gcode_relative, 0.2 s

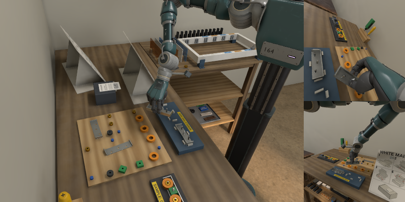R 332 -336 118, -1 0 -100, 98 22 -1, 14, tips 15 32 124, 24 61 125, 7 61 126, -10 42 56, -22 42 51. Base. Camera 968 119 754, -63 -49 -60, -64 77 4

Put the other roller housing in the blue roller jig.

G91 G1 X-19.3 Y-0.8 Z-6.0 A0.0 B0.0 C-9.4 S0.4
